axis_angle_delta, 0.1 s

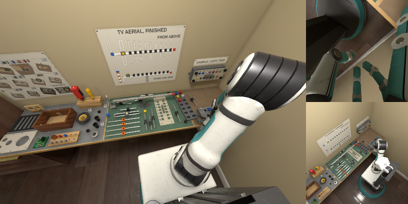R 219 -273 51, -27 5 -96, -36 -93 6, 26, tips 0 -21 147, 111 -36 131, 12 17 146, -13 17 147, -113 -36 129. Base. Camera 15 168 758, 63 -15 -76, -23 -97 0

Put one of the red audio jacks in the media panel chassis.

position: 2.5 0.1 1.8; rotation: 0.02 1.00 0.07 7.0; gripper: 2.7; thumb: 0.0 0.0 -0.1; index: 0.2 -0.1 -0.2; middle: 0.1 0.1 0.0; ring: 0.0 0.0 0.0; little: 0.1 0.0 0.1
base: 0.0 0.0 0.0
